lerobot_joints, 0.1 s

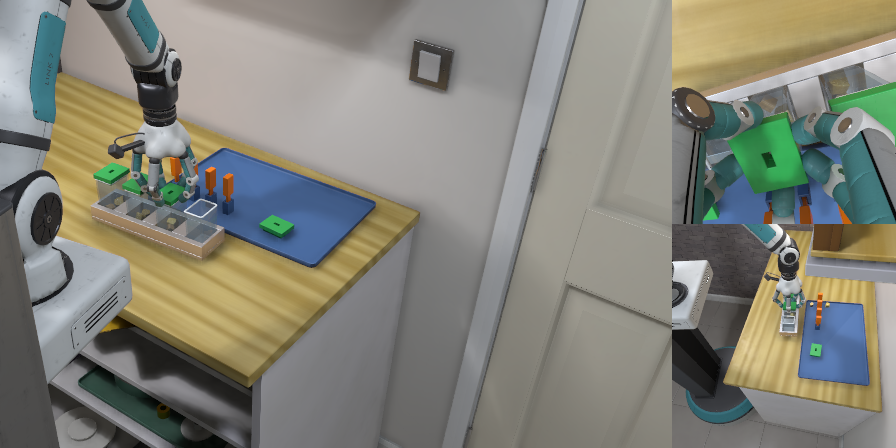R joints -8 25 117 -2 39 -3, 519 63 106, -1 -2 -100, 97 23 -1, 46, tips 0 -37 146, 21 -7 146, 12 17 146, -21 29 146, -36 -12 147. Torso joints 739. Base. Camera -540 -639 894, 79 26 -56, 36 -93 8
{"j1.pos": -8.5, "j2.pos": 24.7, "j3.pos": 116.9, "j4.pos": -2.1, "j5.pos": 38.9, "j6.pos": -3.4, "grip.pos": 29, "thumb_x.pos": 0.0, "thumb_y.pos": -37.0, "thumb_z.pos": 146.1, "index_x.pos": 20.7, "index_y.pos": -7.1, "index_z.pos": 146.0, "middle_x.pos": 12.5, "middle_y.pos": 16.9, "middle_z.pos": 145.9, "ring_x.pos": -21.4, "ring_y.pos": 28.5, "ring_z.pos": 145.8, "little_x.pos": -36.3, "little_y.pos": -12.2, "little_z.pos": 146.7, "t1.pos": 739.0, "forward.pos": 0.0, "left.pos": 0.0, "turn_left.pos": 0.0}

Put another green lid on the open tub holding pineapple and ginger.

{"j1.pos": -8.3, "j2.pos": 24.6, "j3.pos": 116.9, "j4.pos": -1.8, "j5.pos": 39.0, "j6.pos": -3.9, "grip.pos": 30, "thumb_x.pos": 0.0, "thumb_y.pos": -37.7, "thumb_z.pos": 146.0, "index_x.pos": 21.3, "index_y.pos": -7.1, "index_z.pos": 145.5, "middle_x.pos": 11.7, "middle_y.pos": 17.2, "middle_z.pos": 145.6, "ring_x.pos": -21.3, "ring_y.pos": 29.3, "ring_z.pos": 145.7, "little_x.pos": -37.1, "little_y.pos": -12.1, "little_z.pos": 146.6, "t1.pos": 738.9, "forward.pos": 0.1, "left.pos": -0.1, "turn_left.pos": 0.0}
